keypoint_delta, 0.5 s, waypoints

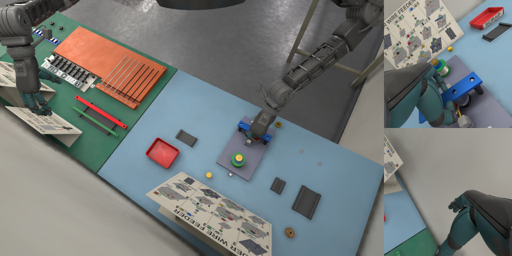R -507 563 379, 0 100 0, -6 0 -100, 96, tips 15 -12 123, 21 106 124, 4 106 125, -13 107 122. L 183 905 368, 1 100 3, 58 -3 82, 13, tips 18 -27 107, 17 -65 108, 7 -45 62, -11 -43 56. Base. Camera 974, -9 91 40, 100 10 0

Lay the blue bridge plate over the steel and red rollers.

R500500500 L500514499493500490508499512t501484493i503516492m500500500r500500500 B500500500
